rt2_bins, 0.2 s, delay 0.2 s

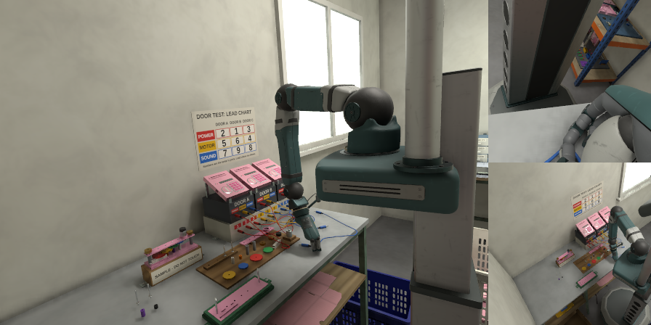R 276 -156 0, -5 -32 -95, -57 78 -24, 0, tips 18 39 107, 19 52 108, 7 44 67. Camera -76 733 527, 58 -79 -18, -81 -57 -10

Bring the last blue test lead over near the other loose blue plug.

0 128 128 128 128 128 128 221 128 124 127 128 133 128 128 129 130
